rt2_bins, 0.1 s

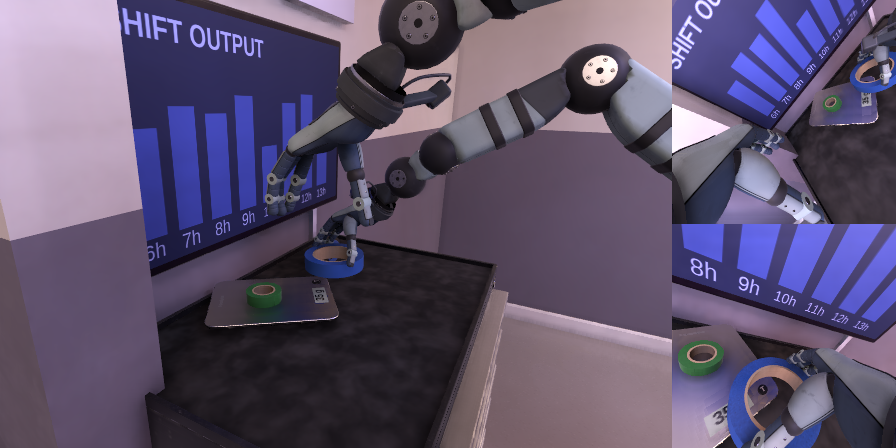R 681 -182 84, 20 37 -91, 86 -50 -1, 81, tips 13 -20 98, 18 95 101, 3 96 102, -11 94 100. L 556 77 245, 0 0 -100, -100 0 0, 81, tips 13 10 103, 18 -89 104, 3 -89 105, -11 -90 102. Camera 352 440 357, 44 -85 -29, -88 -47 2

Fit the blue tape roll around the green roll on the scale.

0 139 143 127 128 127 124 0 128 128 128 128 128 128 128 128 128 128 128 128 128 128 128 128 128 128 0 128 128 128 128 128 128 128 128 128 128 128 128
